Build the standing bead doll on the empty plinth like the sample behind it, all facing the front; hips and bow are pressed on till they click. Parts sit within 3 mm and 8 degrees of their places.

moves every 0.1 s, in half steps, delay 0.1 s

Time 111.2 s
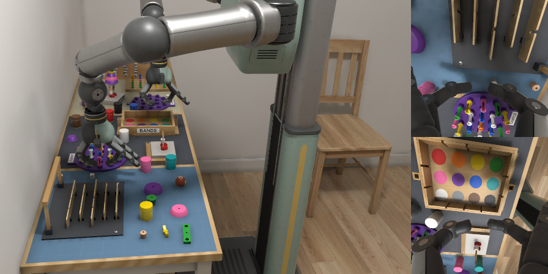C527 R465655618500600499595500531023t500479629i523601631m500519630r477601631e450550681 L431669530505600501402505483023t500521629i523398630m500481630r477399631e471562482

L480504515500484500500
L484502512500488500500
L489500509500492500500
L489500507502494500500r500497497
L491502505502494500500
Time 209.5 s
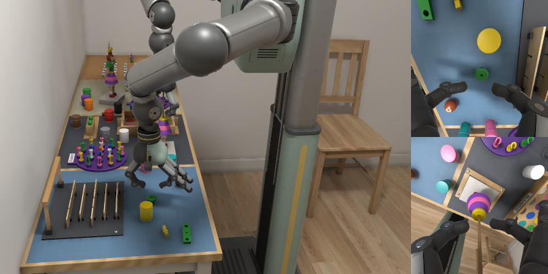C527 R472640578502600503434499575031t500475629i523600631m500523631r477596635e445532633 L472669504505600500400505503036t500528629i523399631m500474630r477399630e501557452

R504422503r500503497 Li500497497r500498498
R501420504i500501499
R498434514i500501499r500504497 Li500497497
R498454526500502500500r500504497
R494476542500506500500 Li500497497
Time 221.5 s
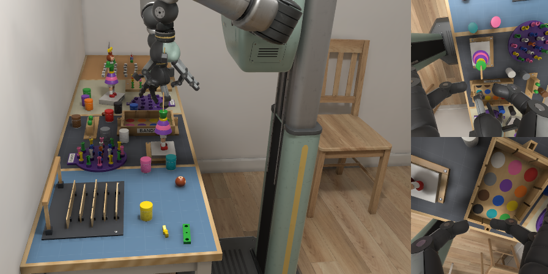C527 R468655614500600499447501585031t500475629i523603629m500523631r477602629e452545675 L477623574500600499400500502037t500528629i523399631m500474630r477402633e470523506

B476541501
Lr500494494 B476541501
B480534501
B488520501
Lr500496496
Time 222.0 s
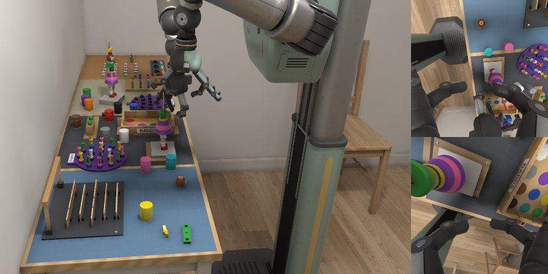C527 R482654595500600500446500584031t500475629i523603629m500523631r477602629e466545658 L491623555499600501400499502037t500528629i523399631m500474630r477401632e484523489

hold
Lr500496496
Lr500496496
Lr500496496
hold
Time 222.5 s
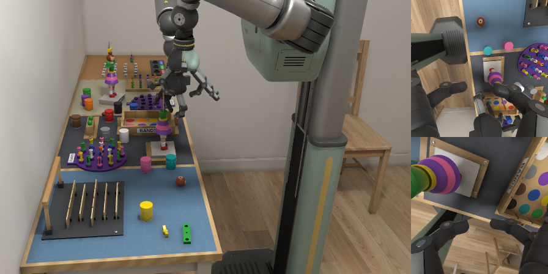C527 R480655598500600499447501585031t500475629i523603629m500523631r477602629e465545658 L489623557500600500400500502037t500528629i523399631m500474630r477401633e483523489

hold
hold
Lr500496496
hold
R500496500500504500500t500503500m500497500 L503500494500496500500t500497500i500498498m500503500
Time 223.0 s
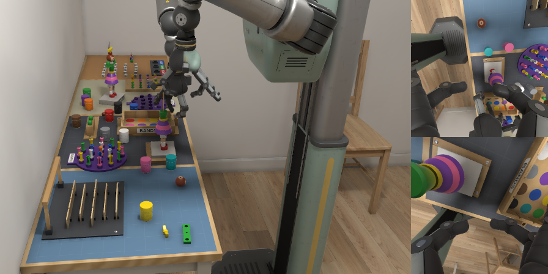C527 R481655597500600499447501585031t500475629i523603629m500523631r477602629e466545658 L490623557500600500400500502037t500528629i523399631m500474630r477402633e484523489

R495488503500514500500t500501500m500498499 L504506482500484500500t500495500m500505500
R486484512502526500500t500506498i500496503m500491496r500497503 L506516469500470500500
R473488521502544500500t500501500i500500499m500498500r500500499 L506524454500452500500t500496500m500504500
R456496526502560502500t500501499i500501500m500497499r500499500 L506530440500438500500
R439502530502570502500t500505498i500498502m500492497r500498502 L507538430500426498500t500502500m500501500
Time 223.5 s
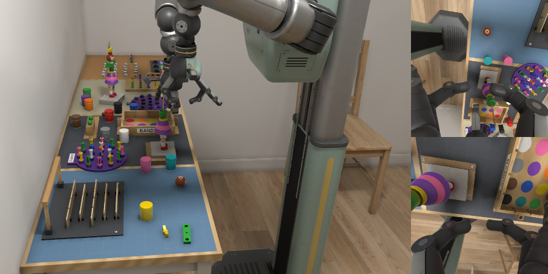C527 R474653602500600500477500597023t500478628i523601630m500518629r477600631e469544664 L490628547500600500405500467027t500523629i523400631m500479630r477402633e484528480

R425506532502576500500t500501500i500502499m500501501r500502498e515504526 L508540424502420498500t500498498i500499499m500507497r500497497e520534424
R413508533502580500500t500500501m500503502r500503498e510504515 L509542420502418498500t500500501i500497498m500501500r500495496
R403510529504578501500r500504496 L509542422500418498500t500499499m500503499
R393512528502576498500t500499501 L509542422500418498500t500499501m500497502
R388512525502574498500 L506540424500420500500m500498501
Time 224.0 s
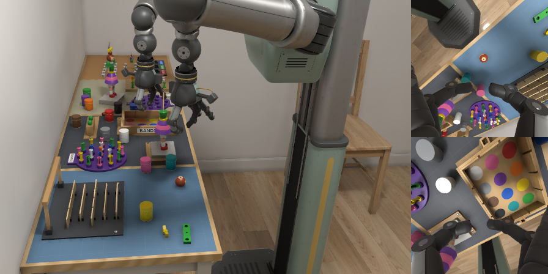C527 R445656612502600501555497583023t500479629i523603629m500519630r477602630e471546668 L492641524501600502463502407024t500523629i523398630m500481630r477399631e492539458

R386512523502570500500 L506540424500420500500
R386512521502564500500 L508540424502418500500t500499500e556532431
R386510519502560500500 L508540424502420500500
R389510515502556500500 L508542424502418500500
R403508513502546500500 L508542424502418500500
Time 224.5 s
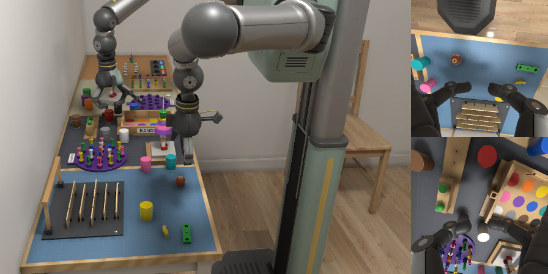C527 R417659617505600501590495543023t500479629i523603629m500520631r477602629e464552657 L494652506499600504532504405024t500522629i523397629m500480630r477398630e508549438

R422506510502536502500 L508540424500420502500
R444504509502526502500 L508540424500420502500e571528455
R469500506500514502500 L508540426500420502500e566520463
R487498504500506502500 L508540428500420502500
R498498502 L507538432502424502500
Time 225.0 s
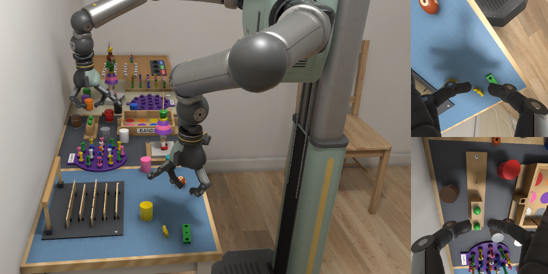C527 R403660618505600501597495523023t500479629i523603629m500520631r477602629e461557647 L496664483496600502592505462024t500522629i523397629m500480630r477398630e529556426

L507534436500432502500
L505526450500444502500
L503518466500460502500
L503510480500476500500e517514496
L501504492
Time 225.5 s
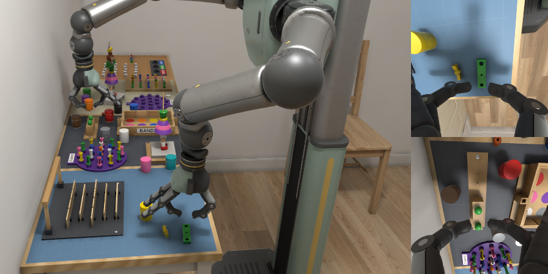C527 R403660618505600501597495523023t500479629i523603629m500520631r477602629e461557647 L496670473494600500600506501024t500522629i523397629m500480630r477398630e540561422

hold
hold
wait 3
L502498502
L501498504
hold
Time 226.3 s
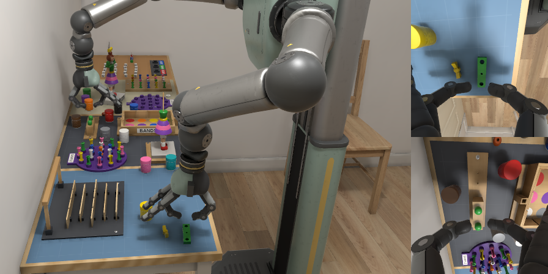C527 R403660618505600501597495523023t500479629i523603629m500520631r477602629e461557647 L496670473494600500600506501024t500522629i523397629m500480630r477398630e540561422

hold
L504512499500498502500
L505530497
L505540497
L502542498
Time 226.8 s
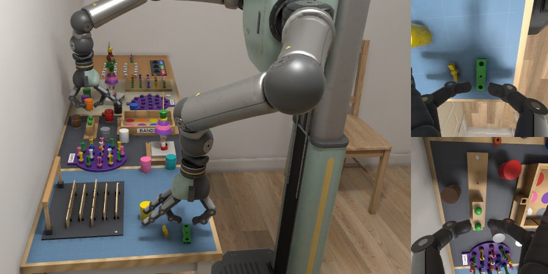C527 R403660618505600501597495523023t500479629i523603629m500520631r477602629e461557647 L497677472494600500600506502024t500522629i523397629m500480630r477398630e539563423

L500534500
L500524500
L502512500
hold
hold
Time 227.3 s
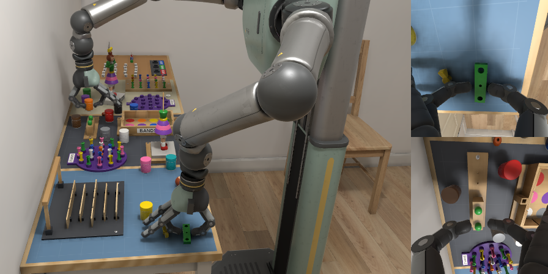C527 R403660618505600501597495523023t500479629i523603629m500520631r477602629e461557647 L496682472494600500600506502024t500522629i523397629m500480630r477398630e538566424

hold
L501498504t500496500m500503500
Lt500495500m500505500
hold
Lt500496500m500505500
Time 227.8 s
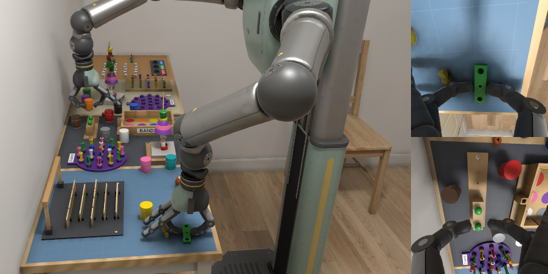C527 R403660618505600501597495523023t500479629i523603629m500520631r477602629e461557647 L496682472494600500600506502017t500518629i523397629m500484630r477398630e537566424

Lt500497500m500505500
Lt500497500m500505500
Lt500501499m500501499
Lt500499498i500504503m500504497r500501501
Li500506505m500505497r500504504
Lt500497498i500506505m500505498r500506505
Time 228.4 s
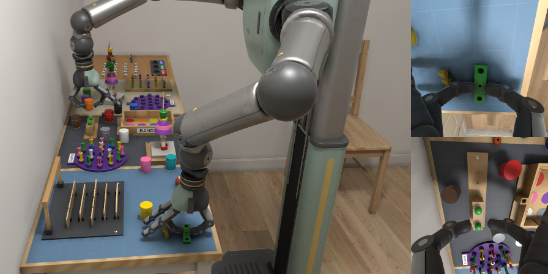C527 R403660618505600501597495523023t500479629i523603629m500520631r477602629e461557647 L496682472494600500600506502013t500517629i523399630m500487630r477399630e538566424

L502496502i500506505r500506505
L502480502t500496499i500506505m500505498r500506505
L500460502i500507505m500506498r500506505
L499434506500504500500i500507504e506474499
L500414516498512500500t500496498i500507504m500506497r500504503e500466498
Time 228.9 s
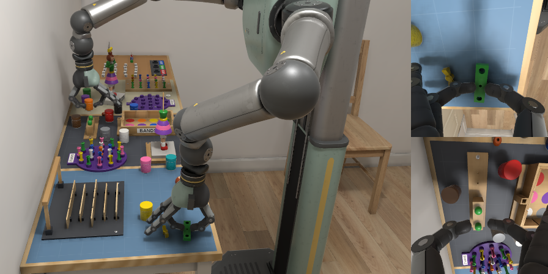C527 R403660618505600501597495523023t500479629i523603629m500520631r477602629e461557647 L496676472494600500600506502012t500517629i523408638m500487631r477407638e540563423

L495404540500532500500i500507504r500502501e483464506
L489402563500550498500i500507504
R502500502 L487408581498566498500i500507504
L485420593498576500500i500507503r500503502
L483430599500580500500r500505503e402458549
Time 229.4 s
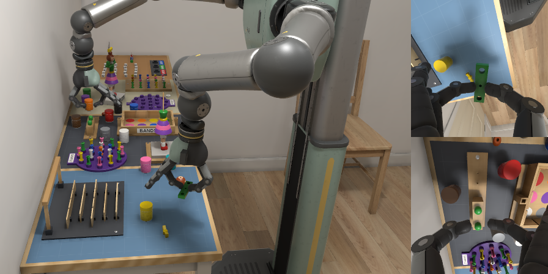C527 R403660618505600501597495523023t500479629i523603629m500520631r477602629e461557647 L493649490494600502588506452012t500517629i523419644m500487631r477411640e527553427

L484438601500582498500e402448555
L484444601500582498500r500502501e401434573
L484450601500580500500r500501500e411438579
L485454599500580500500e423450578
L485458599502580498500r500502501e432462582
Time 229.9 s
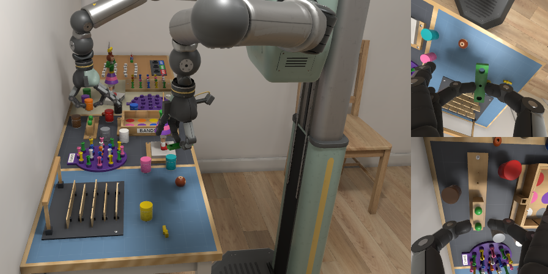C527 R403660618505600501597495523023t500479629i523603629m500520631r477602629e461557647 L489636514498600505536505407012t500517629i523422645m500487631r477416643e502537447

L483462599502582500500r500504502
L485466599502582500500
L485468599500582500500
L485470599500580500500
L484474601502582500500e466470602
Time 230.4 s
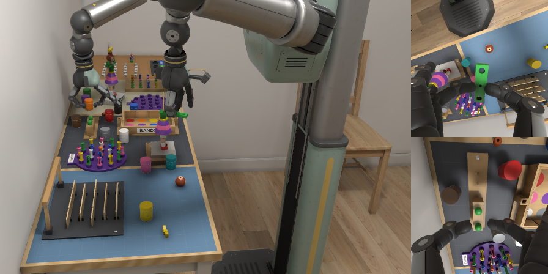C527 R403660618505600501597495523023t500479629i523603629m500520631r477602629e461557647 L483625544503600504454505412012t500517629i523422645m500487631r477420644e487529472

L484476601502582500500
L485482597502580500500
L487488595502580500500
L486496585502572502500
L488504571502560502500
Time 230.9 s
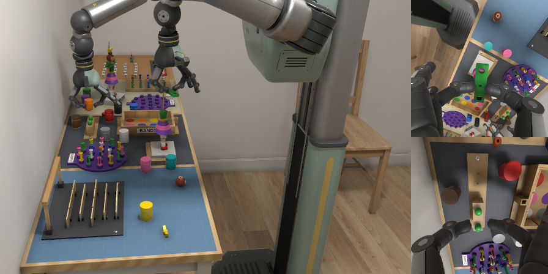C527 R403660619505600501597495523023t500479629i523603629m500520631r477602629e461557647 L479622569506600502408506461012t500517629i523422645m500487631r477420644e482523501

L494512548500544500500
L498518526500526500500
L501512510
L502504500502502502500
hold
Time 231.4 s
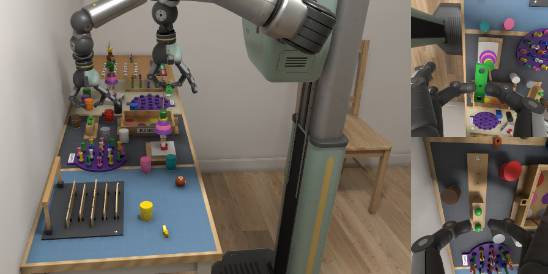C527 R403660619505600501597495523023t500479629i523603629m500520631r477602629e461557647 L477625579506600500401506489012t500517629i523422645m500487631r477420644e481524510

hold
hold
hold
L503498496
hold
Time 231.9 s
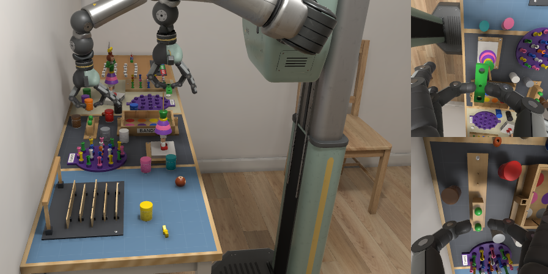C527 R403660619505600501597495523023t500479629i523603629m500520631r477602629e461557647 L477625579506600500401506489012t500517629i523422645m500487631r477420644e481524510

L503498496
hold
hold
hold
L498500498
L493500495
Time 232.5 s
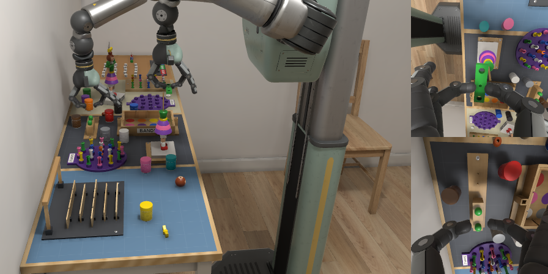C527 R403660619505600501597495523023t500479629i523603629m500520631r477602629e461557647 L476625578506600500401506489012t500517629i523422645m500487631r477420644e481524510

L493500495
L492502497
L492502497502500500500
L492500497
L492500497500498500500
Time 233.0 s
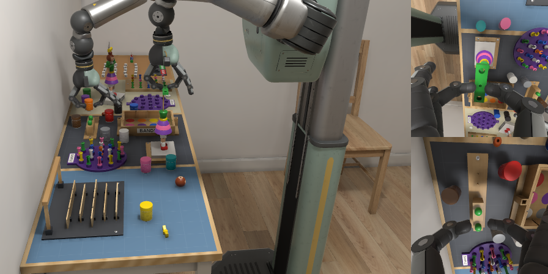C527 R403660619505600501597495523023t500479629i523603629m500520631r477602629e461557647 L474626578506600501401506489012t500517629i523422645m500487631r477420644e481525509

L496502497500498500500
L500502498
L503504496
L505506497e499500504
L504506499
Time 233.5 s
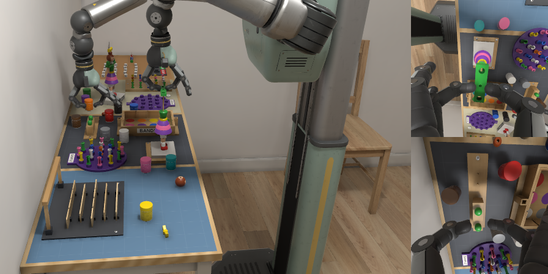C527 R403660619505600501597495523023t500479629i523603629m500520631r477602629e461556647 L473627577506600501401506488012t500517629i523422645m500487631r477420644e481525509

L502506498
L502506498
L502504498t500496499m500507496r500502500
L504502499
hold
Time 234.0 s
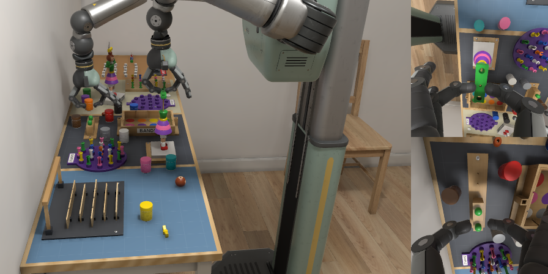C527 R403660619505600501597495523023t500479629i523603629m500520631r477602629e461556647 L473629577506600501401506488012t500517629i523422645m500487631r477422645e480526510

hold
L502518500
L502536500
L502550498
L502554498
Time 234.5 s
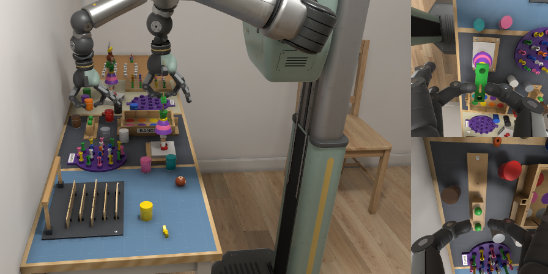C527 R403660618505600501597495523023t500479629i523603629m500520631r477602629e461556647 L473635578506600501401506488012t500517630i523422645m500488630r477422644e479530511

L502544498
L502530498
L502514498
hold
hold
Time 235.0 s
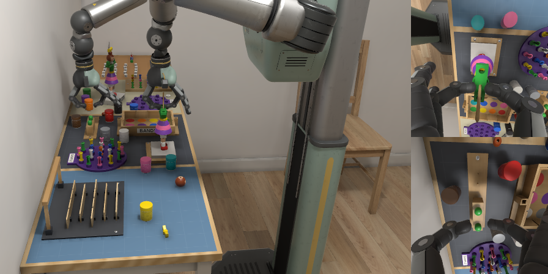C527 R403660619505600501597495523023t500479629i523603629m500520631r477602629e461556647 L473642578506600501401506488012t500517629i523422645m500487631r477422644e478535512

L502498498
hold
hold
hold
R505498497 L502500498t500497498m500506497r500500501
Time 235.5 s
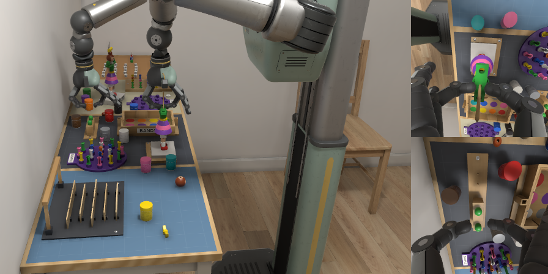C527 R403660618505600501597495523023t500479629i523603629m500520631r477602629e461556647 L473642578506600501401506488012t500517629i523422645m500487631r477422644e478535512

R505498495 L502502498t500499499m500503499r500500501
Lt500501500m500499500r500501500
Lr500501500
hold
Lt500502500m500498500
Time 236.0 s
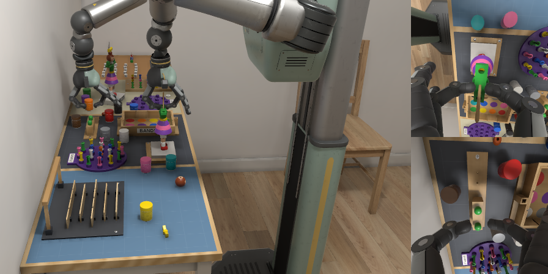C527 R403660618505600501597495523023t500479629i523603629m500520631r477602629e461556647 L473643578506600501401506488013t500517629i523422645m500486630r477423645e478535512

Lt500504500i500498499m500496500r500498499
Lt500506500i500493497m500493500r500492496
Lt500504500i500487493r500486492
L504496499t500502500i500482490m500497500r500486492
L504480499i500484490r500487492
L502460498i500488492r500490494
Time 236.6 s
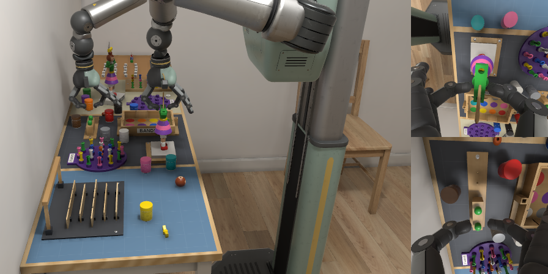C527 R403660618505600501597495523023t500479629i523603629m500520631r477602629e461556647 L473642578506600501401506488024t500522629i523407637m500480630r477410638e478534512

L502440498i500494494r500492494
L502428498i500496496r500493495
L503436492i500496496
L506454483i500496496
L509474461500500502500r500496496
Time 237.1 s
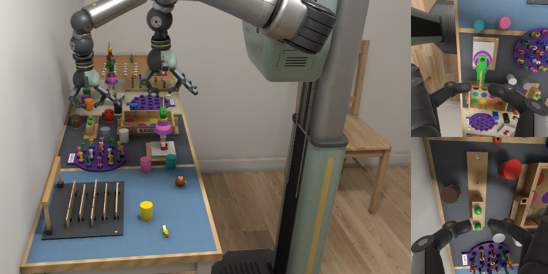C527 R403660618505600501597495523023t500479629i523603629m500520631r477602629e461556647 L473627577506600501401506488024t500522629i523401633m500480630r477400632e481525507

L513496437
L514516413500500502500e506500426
L518530399500500502500r500496496e509506416
L521540392500500502500i500496496r500496496e512516411
L521548392500500502500e514524411
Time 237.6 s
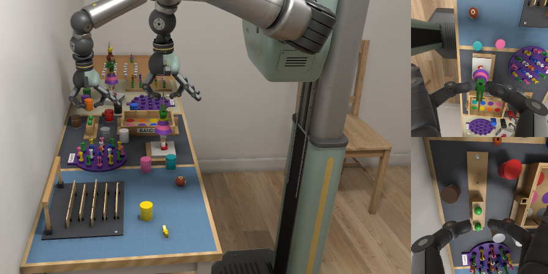C527 R403660618505600501597495523023t500479629i523603629m500520631r477602629e461557647 L477629556504600501401504488024t500522629i523402633m500480630r477400632e483525486

L519552392497500504500
L519556392
L518556396500500502500i500496496
L520558398500500502500
L516552411e531530438
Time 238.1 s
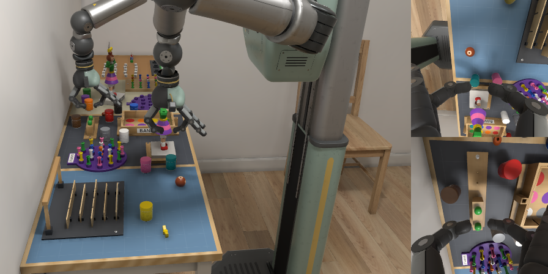C527 R403660618505600501597495523023t500479629i523603629m500520631r477602629e461556647 L481645527502600501401502488024t500522629i523402633m500480630r477400632e490535462

L514546427498500502500e527528449
L509534451i500496496e522536459
L508526471500500502500e516540468
L504514486e508526485
Le503514494
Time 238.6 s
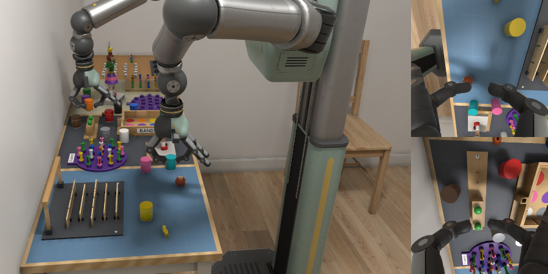C527 R403660618505600501597495523023t500479629i523603629m500520631r477602629e461556647 L484655512501600500401501488024t500522629i523403634m500480630r477400632e496543451

Li500496496
hold
hold
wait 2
R504496499 Li500496497
L502498502
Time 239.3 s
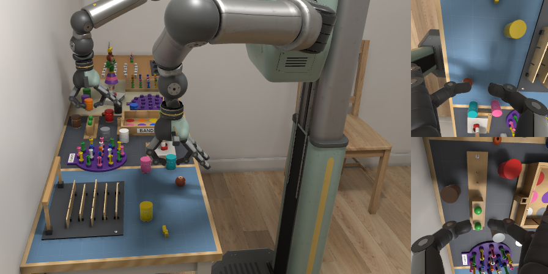C527 R403660618505600501597495523023t500479629i523603629m500520631r477602629e461556647 L484655512500600500401500488024t500522629i523403634m500480630r477400632e496543451

hold
Li500496496
hold
R502508500 Li500496497
R502522500
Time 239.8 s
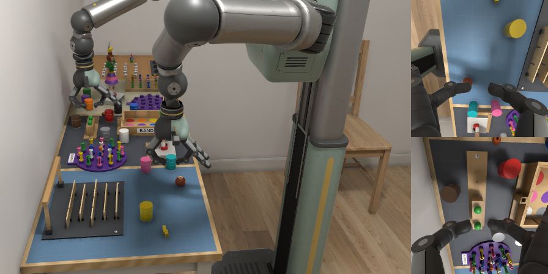C527 R403661618505600501597495523023t500479629i523603629m500520631r477602629e461557647 L484655512500600500401500488024t500522629i523401632m500480630r477400632e496543451

R502536502
R502544502
R502540500
R504532501
R504518499
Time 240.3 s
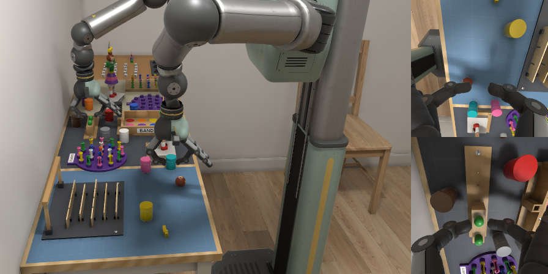C527 R403671618505600501597495523023t500479629i523603629m500520631r477602629e460564644 L484655512500600500401500488024t500522629i523397629m500480630r477400632e496543451

R504506501
hold
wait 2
R502496498t500505500m500497500
Rt500506500m500495500
hold
